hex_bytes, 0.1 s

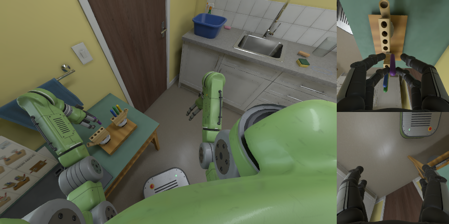R 195 588 377, 0 100 0, -93 0 -36, 126, tips 18 -74 147, 18 74 147, -18 74 147, -18 -74 147. L -428 560 303, 14 97 20, -83 0 56, 32, tips 19 24 147, 18 -24 147, -18 -13 147, -18 13 147. Base. Camera 807, 0 84 55, 100 0 0

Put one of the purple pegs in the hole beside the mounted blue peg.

8008008008008008000008008008008008008008008008008008008007217AC83A800800800BF0800800800800800800800800800800800800800800800
